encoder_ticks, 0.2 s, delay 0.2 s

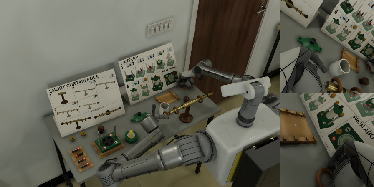R joints 53 39 -49 63 78 -51 -24, 792 -252 10, 0 0 -100, 70 72 0, 39, tips 13 13 128, 16 89 129, 7 47 80, -11 43 72. L joints 26 56 -56 134 22 -50 143, 529 85 129, 10 -91 -40, -79 -32 52, 40, tips 13 -12 129, 16 -90 130, 7 -47 80, -11 -44 71. Torso joints 716. Base. Camera -489 763 1441, 65 -34 -68, -45 -89 1
2649,2486,1492,2764,2930,1472,1775,39,13,13,128,16,89,129,7,47,80,-11,43,72,2348,2689,1411,3569,2295,1482,3673,40,13,-12,129,16,-90,130,7,-47,80,-11,-44,71,716,0,0,2048

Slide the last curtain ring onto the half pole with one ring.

2647,2482,1492,2755,2932,1477,1767,31,14,18,123,16,83,124,7,47,80,-11,43,72,2382,2691,1383,3581,2276,1426,3635,26,15,-23,122,17,-78,124,7,-47,80,-11,-44,71,716,0,0,2048
